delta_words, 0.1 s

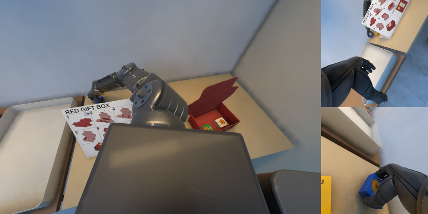R -468 642 513, -3 99 15, -96 -7 28, 53, tips 14 6 104, 18 72 105, 3 72 105, -11 72 102, -23 67 92. L -563 441 -223, -24 97 0, -2 -1 -100, 67, tips 13 1 104, 18 -79 105, 3 -79 105, -11 -80 102, -23 -79 90. Base. Head -85 55. Camera 1452, 0 82 57, 100 0 0

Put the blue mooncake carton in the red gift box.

R right 1 up 41 close 14t500522497i500488499m500492499r500496500l500499500 L right 1 open 1t500500500i500500500m500500500r500500500l500500500 B500500500
